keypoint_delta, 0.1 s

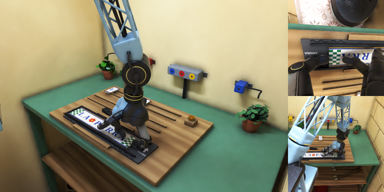R -51 474 597, -11 99 10, -76 -15 63, 36, tips 0 -31 158, 30 117 163, 0 28 160, -30 122 160. Camera 1330, 0 45 89, 100 -1 0

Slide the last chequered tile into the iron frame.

R500499500497500503504501497t500500500i500503498m500500500r500503497
